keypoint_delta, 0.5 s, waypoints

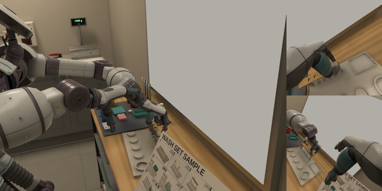R -88 413 887, 34 88 32, 65 -47 60, 119, tips 21 -14 152, 30 130 154, 6 130 155. L 40 644 1170, 3 100 -8, -98 1 -20, 13, tips 22 -36 153, 23 -82 154, 9 -56 78. Base. Camera 762, -2 36 93, 100 5 0

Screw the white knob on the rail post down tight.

R500500500t500500500i500500500m500500500 L503498489491502519500502521t500502500i500501500m500501503
